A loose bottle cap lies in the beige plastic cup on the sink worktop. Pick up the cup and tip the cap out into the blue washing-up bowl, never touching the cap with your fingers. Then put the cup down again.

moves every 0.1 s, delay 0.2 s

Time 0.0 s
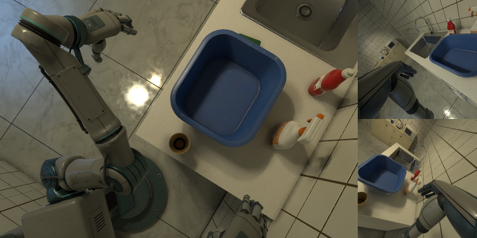C583 R533651216500600499575500567093t515490622i521603619m504605623r487605619l472601598e484643129 L464662321500600500426500433093t515510622i521397619m504395623r487394619l472398598e472659241

hold
R499508501502499502500
R499520503505498506500
R499532505508498510500
R498540506510497512500
R497544507510496513500e520522478
R497546508511496514500
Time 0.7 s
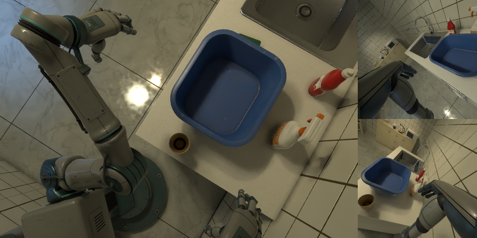C583 R531661218489599508573502569093t515490622i521603619m504605623r487605619l472602598e487646124 L464662321500600499426500433093t515510622i521397619m504395623r487394619l472398598e472659241

R497548509511496514500
R496549509511496514500
R496549510511496514500e519530486
R496547510511497513500e519532489
R496547510511497513500e518533491
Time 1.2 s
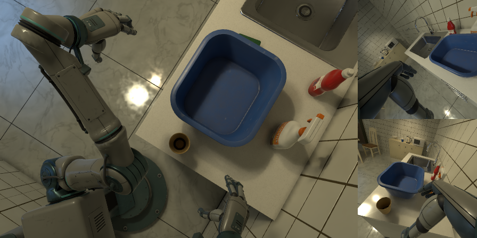C583 R528687224464590525566506575093t515490622i521603619m504605623r487605619l472602598e497659114 L464662321500600499426500433093t515510622i521397619m504395623r487394619l472398598e472659241

R495547510511496513500e518535494
R495545511511496513500e517536498
R494544511511497514500e515539498
R494541511511497514500e514541501
R495537512511497513500e512542503
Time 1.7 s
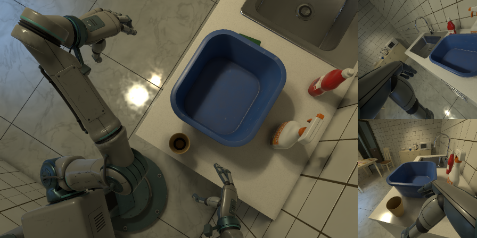C583 R525711230441571538559505581093t515490622i521603619m504605623r487605619l472602598e507677110 L464662321500600500426500433093t515510622i521397619m504395623r487394619l472398598e472659241

R494536512511497513500
R493532512510496513500
R493528512510496513500
R494524512510497513500
R494519511509498511500
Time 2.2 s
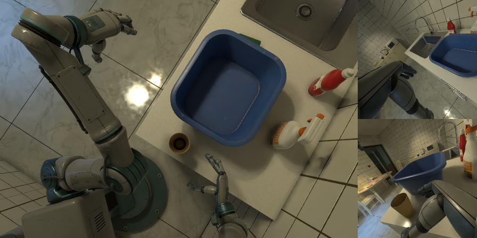C583 R520729237423545545552503585093t515490622i521603619m504605623r487605619l472602598e513700113 L464662321500600500426500433093t515510622i521397619m504395623r487394619l472398598e472659241

R495512509507498509500
R497507506505498506500
hold
hold
R499499502t500501500i500499500m500499500r500499500l500499500
